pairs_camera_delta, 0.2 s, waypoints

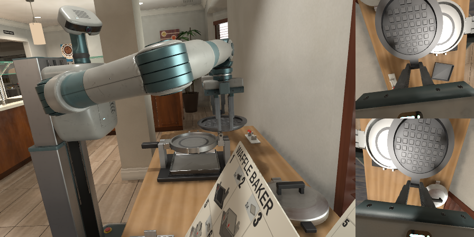R 168 28 793, 10 96 24, 99 -8 -10, 30. L 187 -32 1027, 11 96 25, -99 9 9, 30. Base. Camera 1217, -9 -96 -25

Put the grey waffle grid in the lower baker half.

R: position x=-68 y=+6 z=+10 rotation rx=+0.0 ry=-0.5 rz=+0.6 grip=-29 | L: position x=-67 y=+4 z=+10 rotation rx=+0.0 ry=+0.2 rz=+0.9 grip=-10 | base forward=+0 left=+0 turn_left=+0.0
